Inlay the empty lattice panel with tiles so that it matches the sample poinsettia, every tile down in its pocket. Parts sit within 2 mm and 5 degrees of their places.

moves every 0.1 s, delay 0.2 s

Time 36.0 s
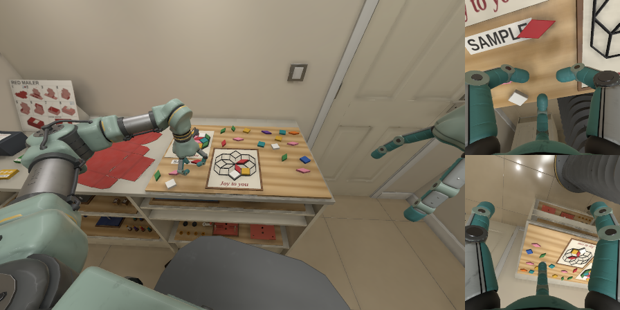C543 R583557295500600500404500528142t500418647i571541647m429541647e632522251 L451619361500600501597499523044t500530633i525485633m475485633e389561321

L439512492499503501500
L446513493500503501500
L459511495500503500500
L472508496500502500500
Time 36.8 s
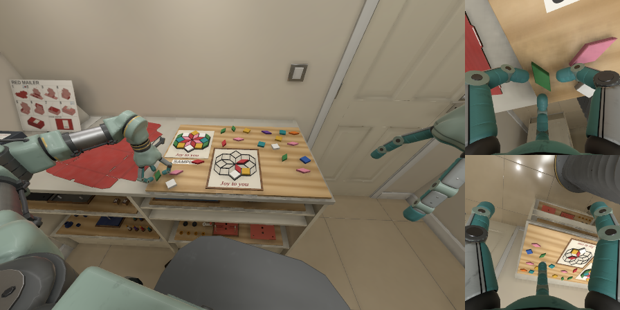C543 R584557295500600500404500528142t500418647i571541647m429541647e633522251 L420626358500600500599500517044t500530633i525485633m475485633e374560304

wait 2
L501498498
L502497498
hold
L501498499
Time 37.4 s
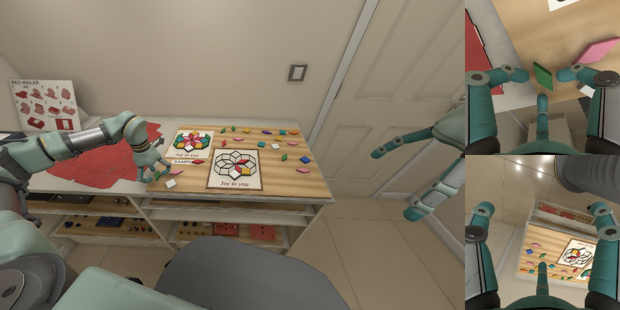C543 R583557295500600500404500528142t500418647i571541647m429541647e632522251 L420626358500600500599500517044t500530633i525485633m475485633e374560304

hold
hold
L500502500t500493500i496503500m505503500
L500505501
Li496503500
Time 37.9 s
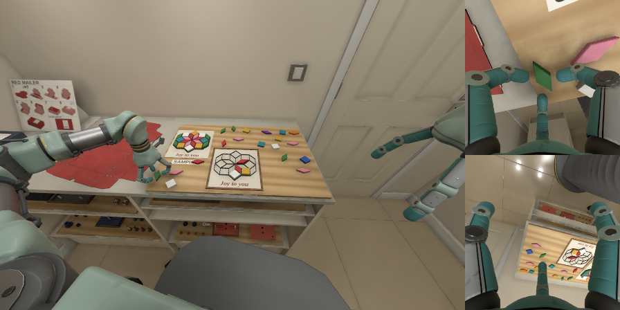C543 R583557295500600500404500528142t500418647i571541647m429541647e632522251 L420626358500600500599500517038t500527633i524486633m477486633e374560304

L500502500t500496500i495502500m505503500
Li495502500m505503500
Lt500497500i495502500m505503500
Lt500497500i496503500m505503500
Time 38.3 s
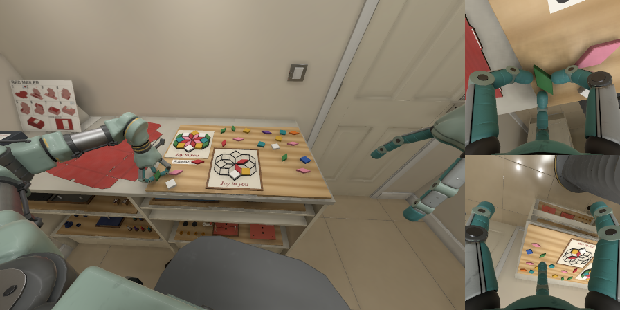C543 R583557295500600500404500528142t500418647i571541647m429541647e632522251 L420627358500600500599500517028t500522633i519489633m482489633e374561305

Lt500501499i496503500m500501499
Lt500500499i499501499m502502498
Lt500498498i497502498m504503497
Li498501498
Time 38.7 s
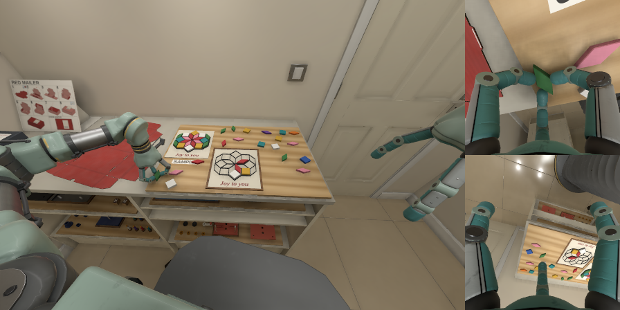C543 R583557295500600500404500528142t500418647i571541647m429541647e632522251 L420627358500600500599500517024t500522633i516490633m483491633e374561305

Lm503502499
hold
L500498498i499502499
L500493499
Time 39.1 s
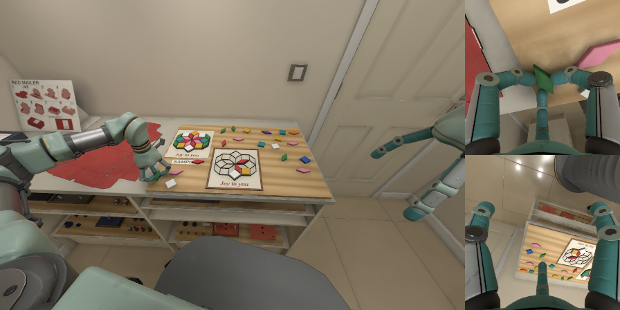C543 R583557295500600500404500528142t500418647i571541647m429541647e632522251 L420627358500600500599500517023t500522633i516490632m485490633e374561305

L502488499
L509482500500499500500
L519480501500498500500
L536481504500496500500
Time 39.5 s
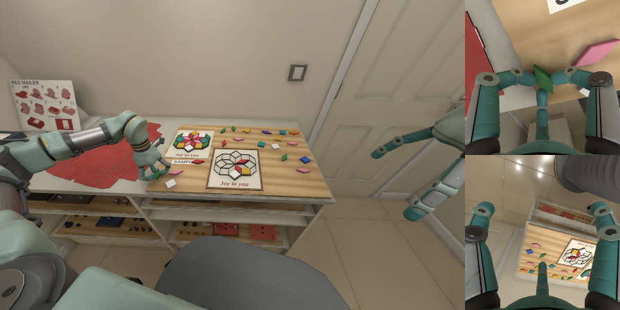C543 R583557295500600500404500528142t500418647i571541647m429541647e633522251 L420625358500600500599500517023t500522633i516490633m485490633e374560305

L551483507500496500500
L562487508500495500500
L567490509500495500500i499503498m501503498
L568494508500495500500
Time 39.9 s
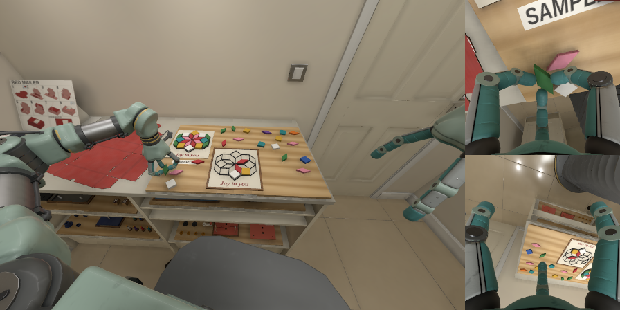C543 R583557295500600500404500528142t500418647i571541647m429541647e633522251 L435619361500600500598500521023t500522633i516490633m485490633e382560314

L568496508500496500500
L568500508501496500500
L567504508501496500500
L562508507500495500500
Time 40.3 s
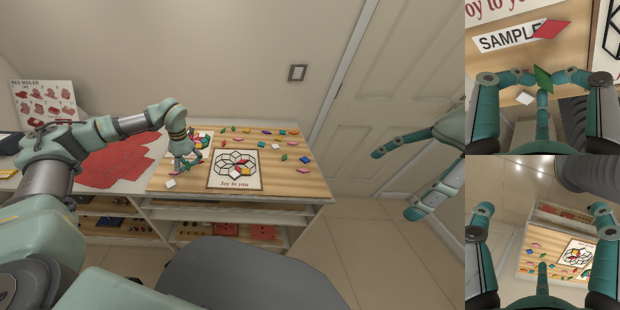C543 R583557295500600500404500528142t500418647i571541647m429541647e632522251 L458618364500600500596500527023t500522633i516491632m485491633e398561327

L554511506500495500500
L541510505500496499500
L528508503501497499500
L515504501
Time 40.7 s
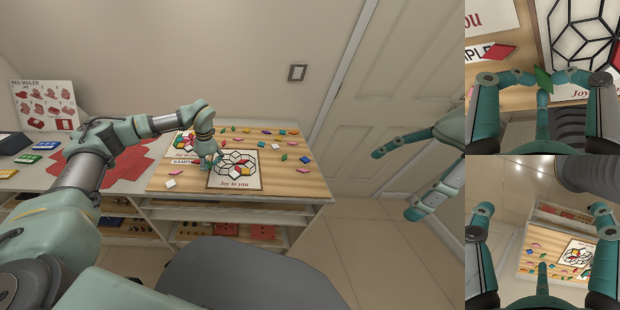C543 R583557295500600500404500528142t500418647i571541647m429541647e632522251 L477621366500600500595500532023t500522633i516491632m485491633e414564335

hold
hold
L500499499500500500500
hold
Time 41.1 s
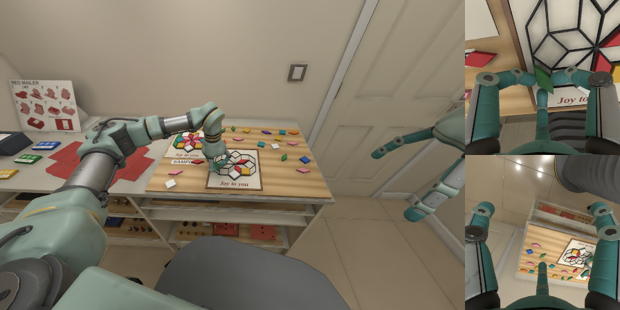C543 R583557295500600500404500528142t500418647i571541647m429541647e632522251 L481623367500600500594500534023t500522633i516491632m485491633e418565336

hold
L499500500
L499502500
L499505500
L499507499
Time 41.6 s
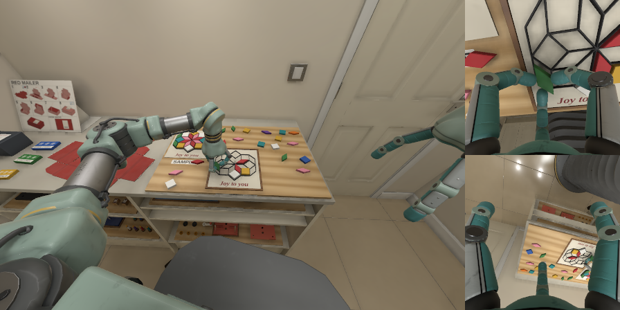C543 R583557295500600500404500528142t500418647i571541647m429541647e632522251 L481624367500600500594500534023t500522633i516491632m485491633e418565336

L499505499
hold
hold
hold
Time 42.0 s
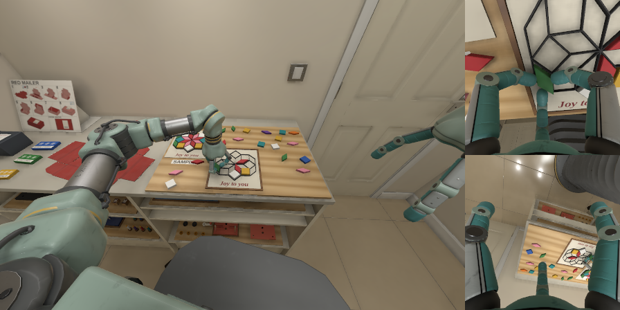C543 R583557295500600500404500528142t500418647i571541647m429541647e632522251 L481625367500600500594500534023t500522633i516491632m485491633e418567336

hold
hold
L499499499
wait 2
Lt500498500i500501500m500502500
L499497499t500501500i499500500m501500500
L499493499t500502500i501499500m499499500
L498488499500499500500t500504500i504498500m495497500
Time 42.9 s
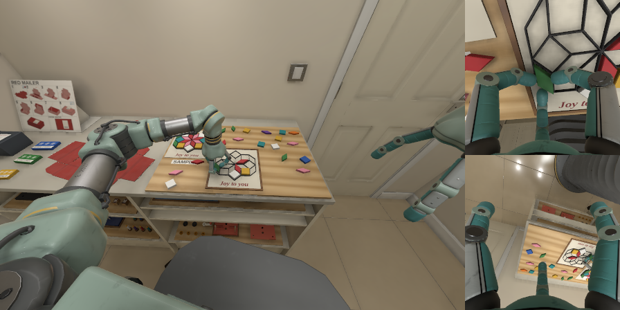C543 R583557295500600500404500528142t500418647i571541647m429541647e632522251 L481625367500600500594500534023t500522633i516491632m485491633e418567336

L492483496500498500500t500510500i512494500m488493500
L483481491500496500500t500508500m489494500
L468483484500494500500
L454488478500492500500
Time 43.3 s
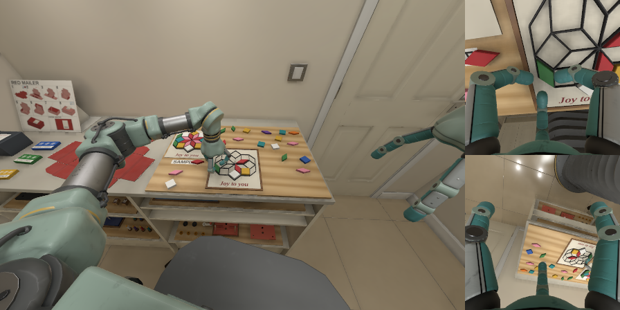C543 R583557295500600500404500528142t500418647i571541647m429541647e632522251 L479621366500600500594500535042t500531633i524486632m476486633e415564336

L445495474500491500500
L441502472500491500500
L440508471500492500500
L440511471500492500500
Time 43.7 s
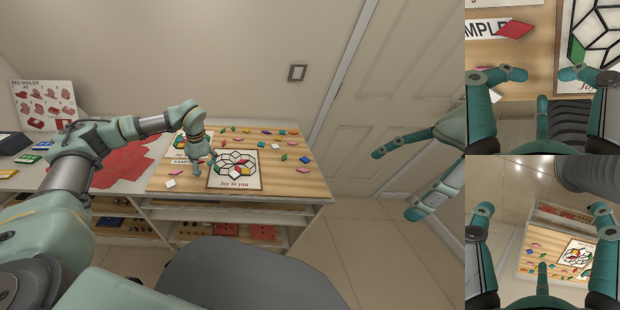C543 R583557295500600500404500528142t500418647i571541647m429541647e632522251 L462619359500600501590500544048t500532633i527485632m473484633e399563328

L445512473499492500500
L452513476499492500500
L463511482499492500500
L474509487500494500500
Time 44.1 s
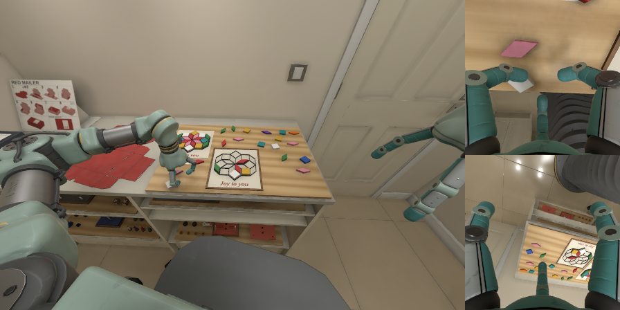C543 R583557295500600500404500528142t500418647i571541647m429541647e632522251 L443623350500600500585500553048t500532633i527485632m473484633e382564314

L486504493500496500500
hold
hold
hold
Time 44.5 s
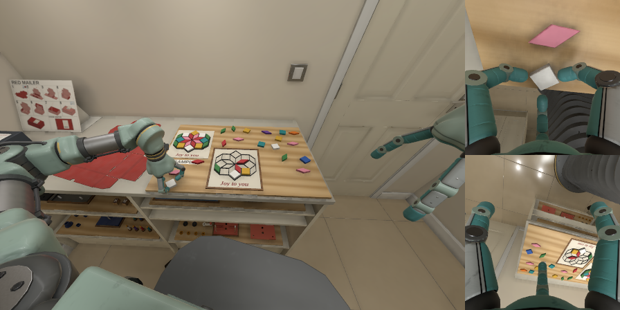C543 R583557295500600500404500528142t500418647i571541647m429541647e632522251 L437626347500600500582500558048t500532633i527485632m473484633e377564308

hold
hold
L501499499
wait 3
L500502499t500496500i497501501m504502500
L500505499t500495500i496502501m504503500
Li496502500m504503500
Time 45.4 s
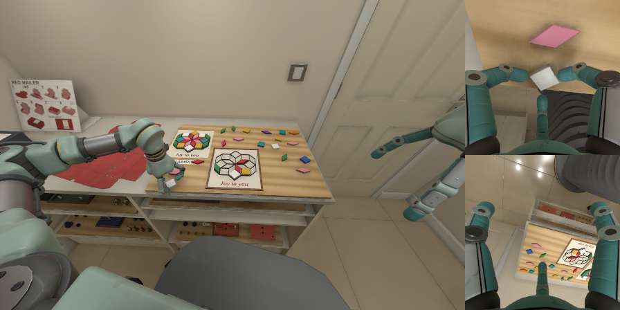C543 R583557295500600500404500528142t500418647i571541647m429541647e632522251 L437626347500600500582500558047t500532633i527485632m473484633e377564308

L500502499t500493500i495503500m504503500
Li495503500m504503500
Lt500500499m501500500
Lt500499498i497502498m503502498
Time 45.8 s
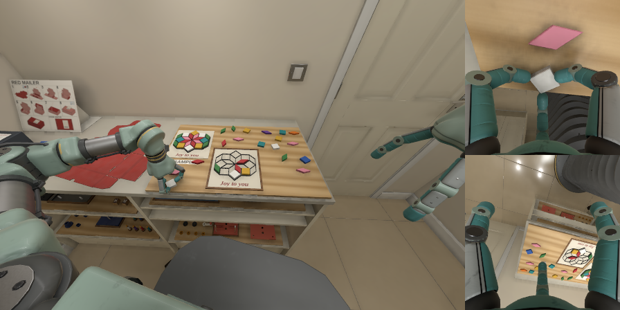C543 R583557295500600500404500528142t500418647i571541647m429541647e632522251 L437627347500600500582500558036t500526633i523487633m477487633e378564308

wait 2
Li497501498
L500494499
L501488499
L507482503500495500500
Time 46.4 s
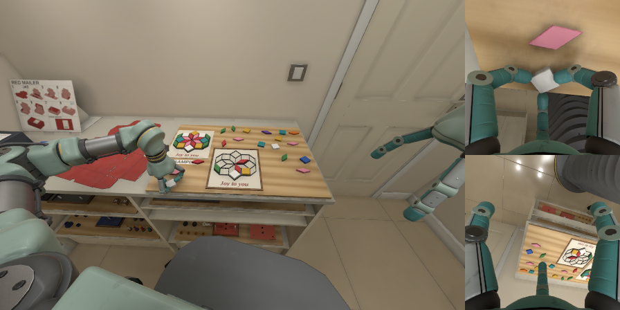C543 R583557295500600500404500528142t500418647i571541647m429541647e632522251 L437627347500600500582500558036t500526632i523487633m477487633e377564308

L515480509500490500500
L527481518500485501500
L537483526500482501500
L546487532500480500500
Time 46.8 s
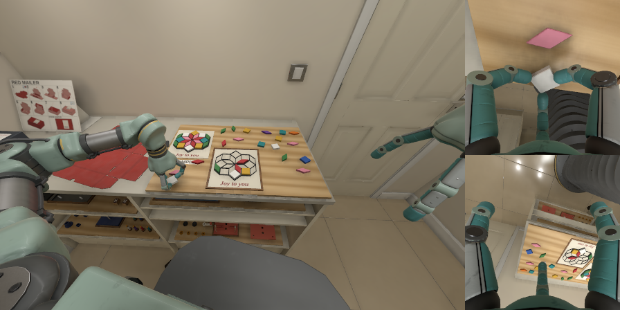C543 R583557295500600500404500528142t500418647i571541647m429541647e633522251 L441621350500600500576500565036t500526632i523487633m477487633e381563313

L549490534501479500500
L551494534501479500500
L551496534501479500500
L551497535500479500500
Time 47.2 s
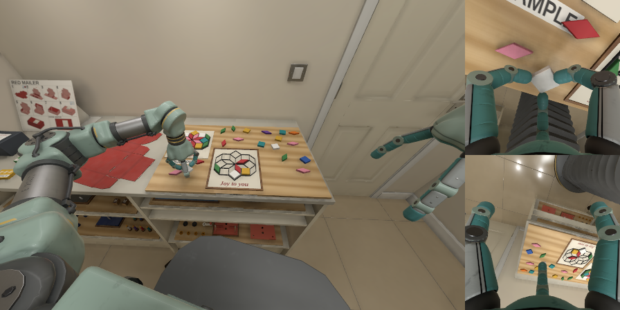C543 R583557295500600500404500528142t500418647i571541647m429541647e632522251 L457618361500600500558500581036t500526632i523487633m477487633e396564325

L550498535501479500500
L550501535501479500500
L549505534501479500500
L545508531501479500500
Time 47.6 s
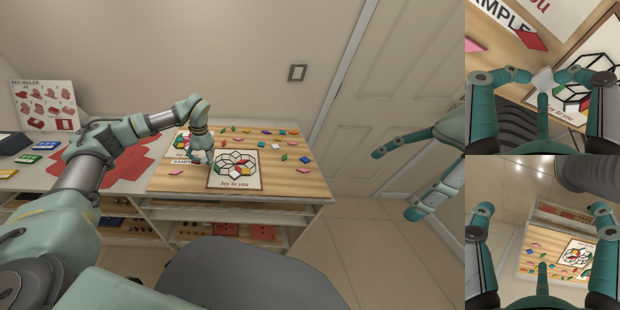C543 R583557295500600500404500528142t500418647i571541647m429541647e632522251 L474618373500600500536500593036t500526632i523487633m477487633e415565335

L540510527501480500500
L530510520501482500500
L521508514501486500500
L510505507501491500500
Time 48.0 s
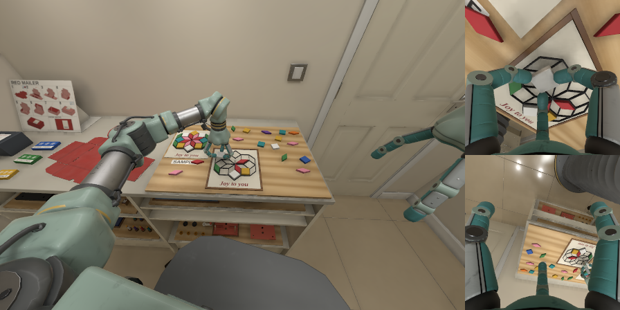C543 R583557295500600500404500528142t500418647i571541647m429541647e632522250 L488621383499600500513500599036t500526632i523487633m477487633e433567340

L504501503
hold
L499499499500500499500
hold
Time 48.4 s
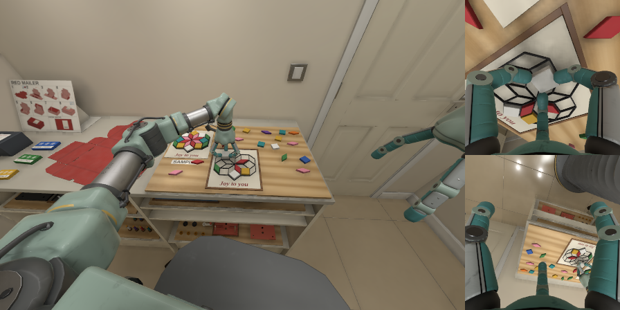C543 R583557295500600500404500528142t500418647i571541647m429541647e632522250 L491623385499600500505500600036t500526632i523487633m477487633e437568340

hold
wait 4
L498499499t500499500m504502498
hold
hold
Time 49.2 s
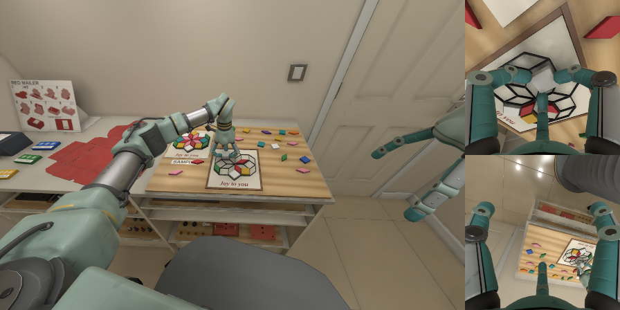C543 R583557295500600500404500528142t500418647i571541647m429541647e632522250 L491623385500600500505500600036t500526632i523487633m477487633e437568340

hold
L499500499
L499502499500501500500
L500505499
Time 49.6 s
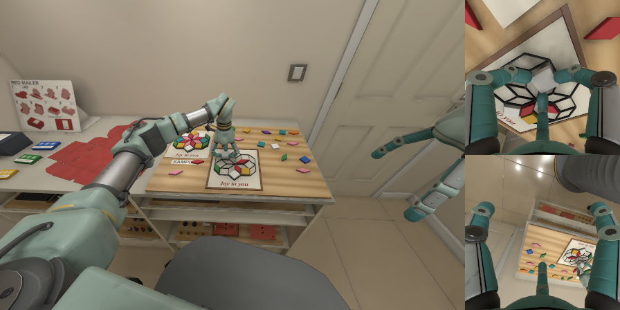C543 R583557295500600500404500528142t500418647i571541647m429541647e632522250 L491623386500600500505500600036t500526633i523488633m477487633e436568340

L500506498
L500505498
L499502499
hold
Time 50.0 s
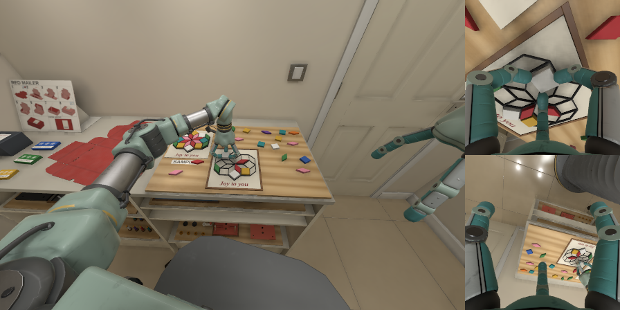C543 R583557295500600500404500528142t500418647i571541647m429541647e632522250 L491625385500600500506500600036t500526633i523488633m477487633e437569340

Lm504501498
hold
Li497500499m503501499
L499498499t500499500i499500500m501500500
L499496499t500501500i501500500m499500500
L499492499t500503500i502499500m498499500
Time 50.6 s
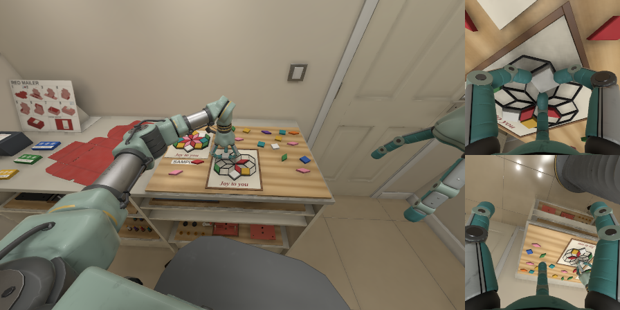C543 R583557295500600500404500528142t500418647i571541647m429541647e632522250 L491626385500600500506500600036t500526633i523488633m477487633e437570340

L498488498t500504500i503498500m497498500e502497501
L492483497500499500500e497495501
L484482494500497500500
L470486491500496500500
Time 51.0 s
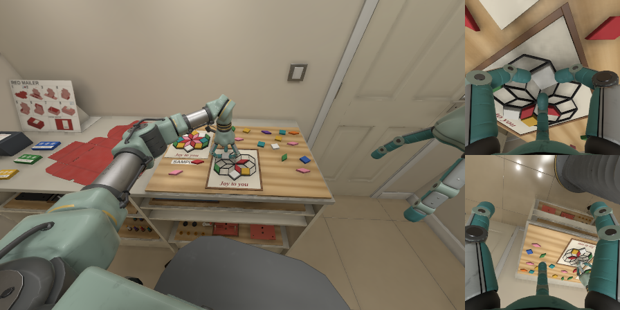C543 R583557295500600500404500528142t500418647i571541647m429541647e632522250 L491623385500600500506500600041t500529633i525486633m475486633e436568340

L458493488500495500500
L448502486500495500500
L446509484500495500500
L448512485500496500500
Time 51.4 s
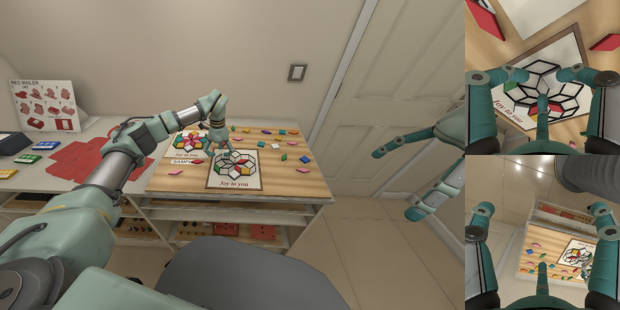C543 R583557295500600500404500528142t500418647i571541647m429541647e632522250 L480619383500600500501500600043t500530633i526486633m474485633e423568338

L455513486500496500500
L465511490500496500500
L476508492499496500500
L487504496
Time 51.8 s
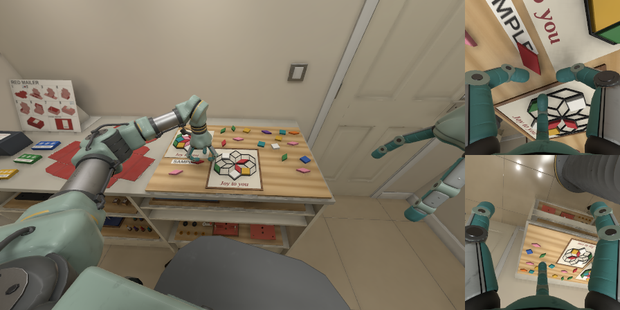C543 R583557295500600500404500528142t500418647i571541647m429541647e632522251 L464623378500600501496499600043t500530633i526486633m474485633e409570332

hold
hold
hold
hold
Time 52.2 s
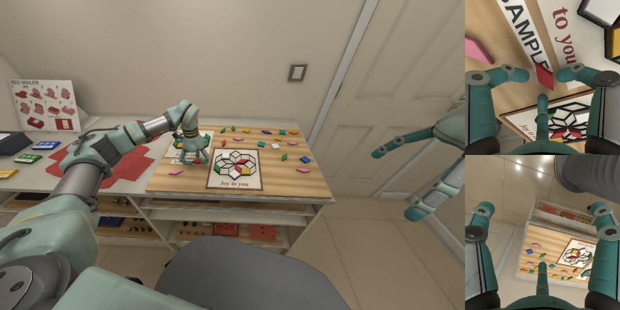C543 R583557295500600500404500528142t500418647i571541647m429541647e632522251 L459625377500600500493500600043t500530633i526486633m474485633e406571330

hold
hold
hold
L501499499
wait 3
L499502499t500498500i496502500m504502500
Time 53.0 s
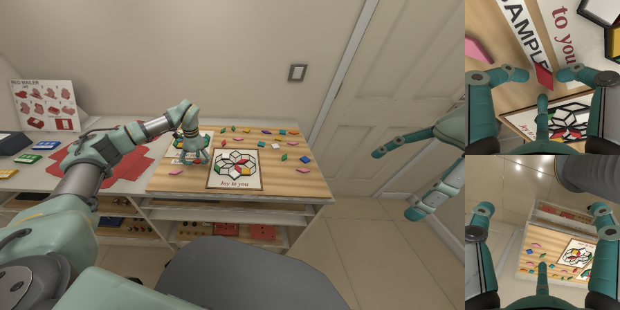C543 R583557295500600500404500528142t500418647i571541647m429541647e632522251 L459625377500600500493500600043t500530633i526486633m474485633e407571331

L499505499i495502500m505502500
Lt500495500i495502500m505502500
Lt500494500i495503500m505503500
Li495503500m504503500
Lt500496500i495503500m504503500
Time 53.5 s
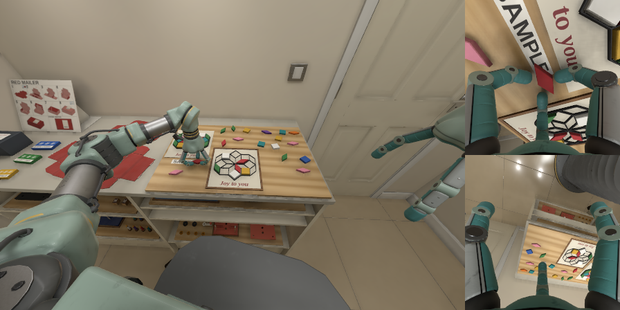C543 R583557295500600500404500528142t500418647i571541647m429541647e632522251 L459627377500600500493500600033t500525633i520488633m479488633e407572330

L499499499t500497500i495503500m505503500
Lt500497500i495503500m505503500
Lt500501499i499501499m501500499
Lt500499498i497502497m503502497
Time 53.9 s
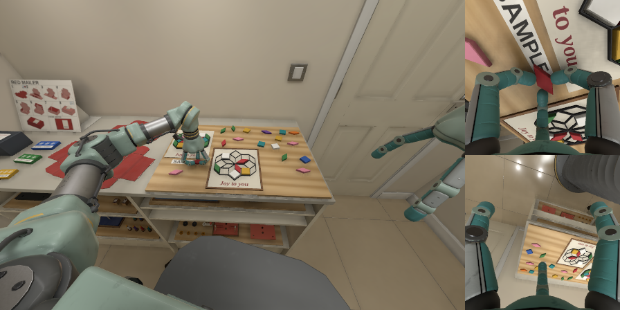C543 R583557295500600500404500528142t500418647i571541647m429541647e632522251 L459627377500600500493500600023t500522633i516491634m484490634e406572330

hold
L500499499t500497499m502502499
Li498502499
L500498499
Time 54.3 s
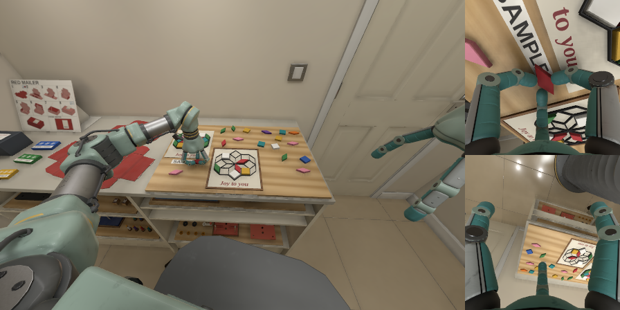C543 R583557295500600500404500528142t500418647i571541647m429541647e632522251 L459627377500600500493500600022t500522632i514491632m485490632e406572330

L500493499i499503499m502503499
L501488499
L508482498501498500500
L517480496501495500500
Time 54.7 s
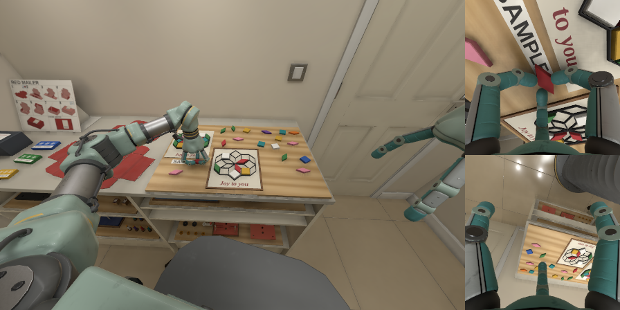C543 R583557295500600500404500528142t500418647i571541647m429541647e632522251 L459626377500600500493500600022t500522633i514491632m485491633e406571330

L533481492500492500500
L546484490500490500500
L556490488500490500500
L559496488500489500500
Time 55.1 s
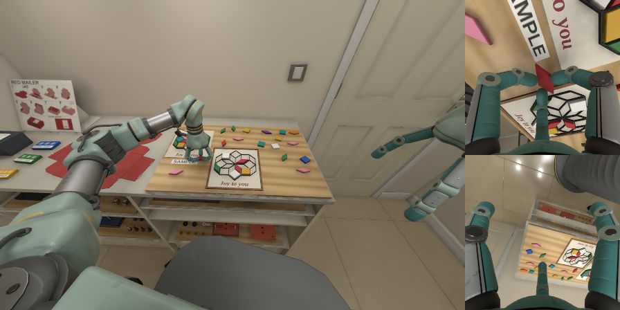C543 R583557295500600500404500528142t500418647i571541647m429541647e632522251 L468620376500600500485500599022t500522633i514492632m485491633e412569334

L556503489500489500500
L549508490500489500500
L537510491500491500500e532504507
L525508493500493500500e522499505
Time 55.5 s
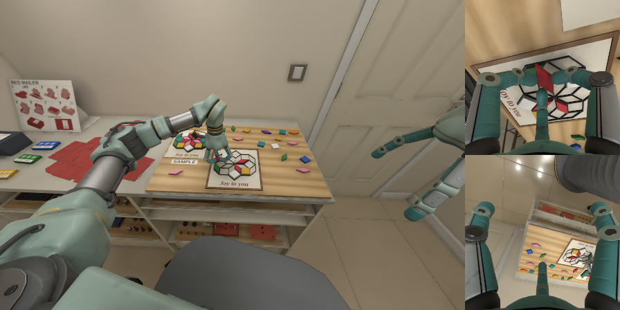C543 R583557295500600500404500528142t500418647i571541647m429541647e632522251 L487620372499600500473500596022t500522633i514492632m485491633e426571338

L513504496500495499500
hold
hold
L499499499500500500500
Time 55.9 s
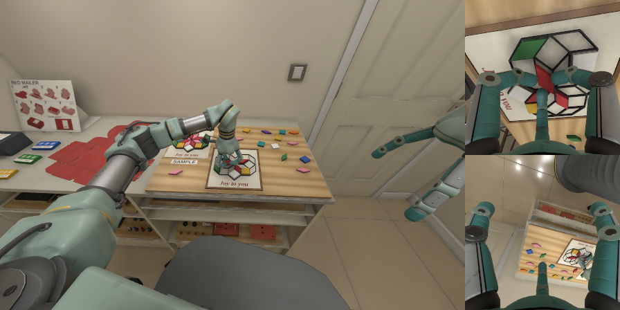C543 R583557295500600500404500528142t500418647i571541647m429541647e632522251 L494622371500600500466500594022t500522633i514492632m485491633e431570339

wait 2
L499500499500499500500
L499502499500498500500
L499505499
L499507499
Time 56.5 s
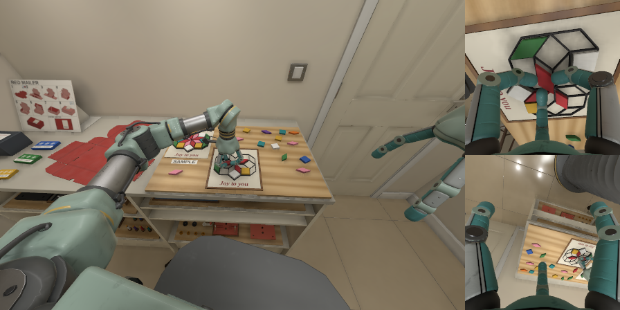C543 R583557295500600500404500528142t500418647i571541647m429541647e632522251 L494623370500600500465500594022t500522633i514492632m485491633e431571339

hold
hold
hold
hold
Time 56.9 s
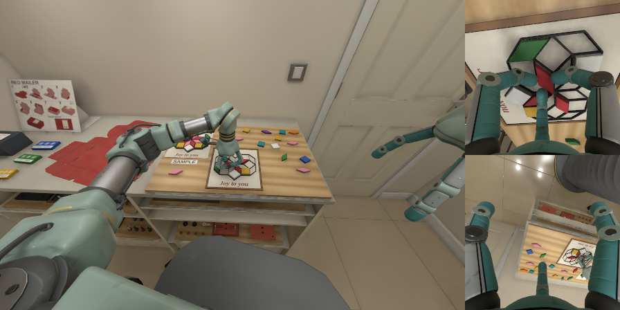C543 R583557295500600500404500528142t500418647i571541647m429541647e632522251 L494625370500600500464500593022t500522633i514492632m485491633e431572339

hold
hold
L499499499
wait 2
Lt500498499i500501500m500502499
L499497499t500499500i499500500m501500500
L499493499t500502500i501499500m499499500
L497488499t500503500i503498500m497498500
L491483497t500505500i506497500m494497500
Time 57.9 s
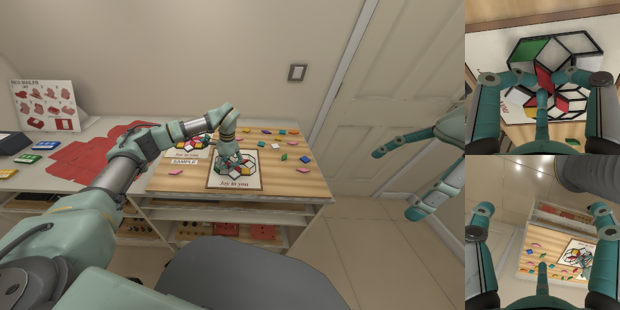C543 R583557295500600500404500528142t500418647i571541647m429541647e632522251 L494625370500600500464500593022t500523633i514491632m485490633e431572339

L482481496500501500500t500507500i510494500m490495500
L468483493t500505500
L454487492500502500500i506497500
L444492490500502500500
